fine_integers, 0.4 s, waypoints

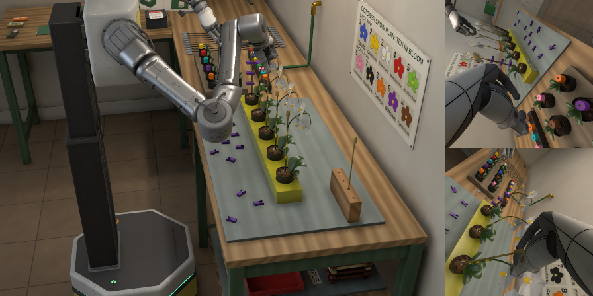R 558 -172 330, 32 -7 -94, 26 96 2, 0, tips 18 40 121, 19 62 123, 7 48 68, -11 47 60. L 462 378 221, 50 4 -87, -8 100 0, 13, tips 16 -30 123, 18 -71 124, 7 -47 80, -11 -44 71. Base. Camera 133 -1901 1163, 12 83 -54, 99 -16 -2
55809,-17154,33024,3751,27785,-420,0,1793,3955,12137,1893,6188,12289,709,4848,6782,-1072,4699,6012,46243,37817,22052,-1087,26164,314,1279,1624,-2983,12250,1815,-7093,12394,714,-4671,8021,-1073,-4363,7110,0,0,0

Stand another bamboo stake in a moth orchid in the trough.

55752,-17167,32860,3742,27769,-422,0,1740,5154,11712,2093,4994,11683,709,4831,6805,-1070,4629,6045,46230,37839,22048,-1088,26163,311,1242,1628,-2966,12250,1814,-7097,12397,713,-4628,7978,-1072,-4370,7110,1,9,1
